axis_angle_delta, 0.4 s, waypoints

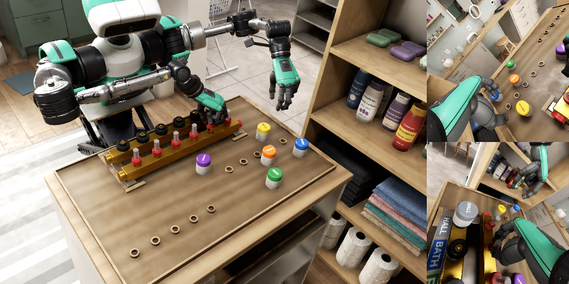R 480 119 960, 1 0 -100, 49 87 1, 13, tips 16 33 124, 23 57 123, 7 64 126, -10 42 57, -22 41 52. L 574 307 1023, 0 -1 -100, -94 33 0, 47, tips 15 -16 124, 24 -78 125, 6 -78 125, -10 -40 66, -21 -39 59. Base. Camera 1216 -487 1707, -57 49 -66, 60 80 6

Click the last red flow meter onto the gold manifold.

right position: 0.0 0.0 -0.5; rotation: -0.80 0.58 -0.13 0.4; gripper: 0.0; thumb: -0.2 1.4 -0.4; index: 0.0 0.0 0.0; middle: -0.1 -1.3 -0.5; ring: 0.0 0.1 -0.1; little: 0.0 0.0 -0.1
left position: 0.1 0.0 0.0; rotation: 0.37 0.93 0.05 0.1; gripper: 4.8; thumb: 0.0 0.0 0.0; index: 0.0 0.0 0.0; middle: 0.0 -0.1 0.0; ring: 0.0 0.0 0.0; little: 0.0 0.0 0.0
base: 0.0 0.0 0.0
